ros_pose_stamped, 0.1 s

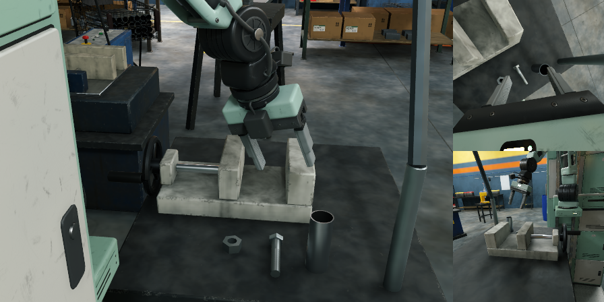R 455 -437 184, 19 -35 -92, -30 -91 29, 74. Camera -233 -413 525, 90 9 -43, 10 -99 1
pose: {position: {x: 0.4548, y: -0.4369, z: 0.1842}, orientation: {x: 0.970, y: -0.133, z: 0.121, w: 0.166}}
gripper: {position: 0.0740}

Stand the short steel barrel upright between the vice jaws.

pose: {position: {x: 0.4381, y: -0.4526, z: 0.1734}, orientation: {x: 0.959, y: -0.199, z: 0.152, w: 0.135}}
